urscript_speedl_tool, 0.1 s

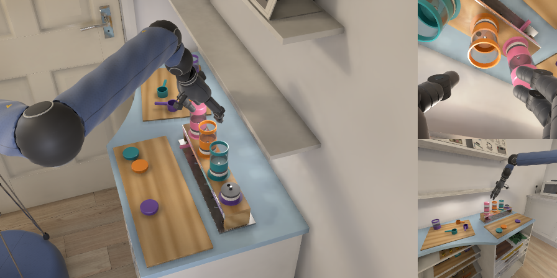R -17 901 1152, 26 90 34, -75 -3 66, 79, tips 0 -52 177, 15 50 178, -15 50 178. Camera 1152, -1 66 75, 100 1 0

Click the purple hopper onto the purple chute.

speedl(in_tool([-0.099, 0.210, 0.051, 0.00, 0.00, 0.00]), a=5)
rq_move(123)
set_thumb([0.000, 0.000, 0.000])
set_index([0.000, 0.000, 0.000])
set_middle([0.000, 0.000, 0.000])
